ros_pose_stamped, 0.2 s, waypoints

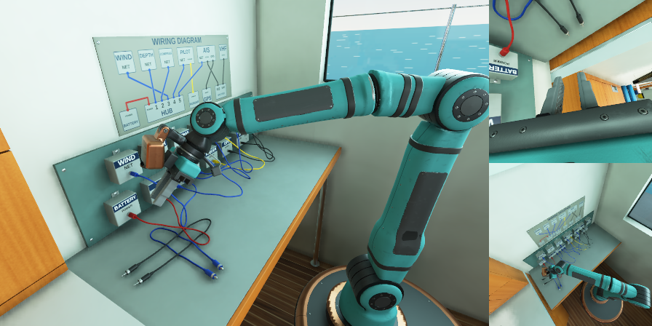R 563 365 192, 34 62 -71, -88 48 0, 23. Camera 107 696 531, 47 -76 -44, -86 -51 -4
pose: {position: {x: 0.5632, y: 0.3647, z: 0.1922}, orientation: {x: -0.469, y: 0.796, z: 0.194, w: 0.329}}
gripper: {position: 0.0227}

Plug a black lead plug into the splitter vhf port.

pose: {position: {x: 0.5895, y: 0.3917, z: 0.1422}, orientation: {x: -0.546, y: 0.745, z: 0.228, w: 0.309}}
